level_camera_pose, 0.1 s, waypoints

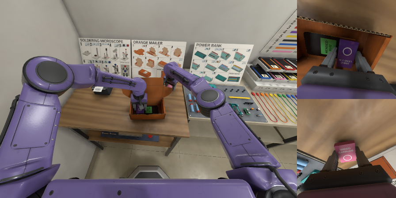R 173 593 590, 16 97 20, -79 0 62, 53. L -55 588 390, 0 100 -1, -100 0 -2, 58. Base. Head 0 52. Camera 1435, 0 78 62, 100 0 0
R543648398516597520421500562053 L486647347500600499400500498058 B500500500 E500500

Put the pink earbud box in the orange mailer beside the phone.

R543631397516597520421500562041 L486633346500600500400500498058 E504499
